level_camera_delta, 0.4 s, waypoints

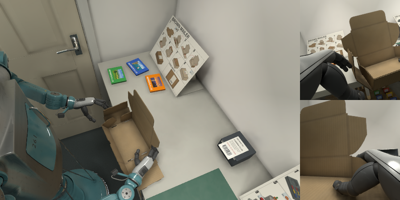R -4 907 388, -1 50 87, 84 -47 28, 53, tips 32 20 123, 21 90 125, 4 85 126. L -234 847 552, 57 79 -25, -76 39 -52, 67, tips 15 -6 125, 21 -88 126, 4 -88 125. Base. Camera 1781, 2 79 61, 100 -2 0

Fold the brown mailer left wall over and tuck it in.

R496513504498501498510t483488501i500496500m500500500 L522504464526472506499t499500500i500500500m500500500 B500500500
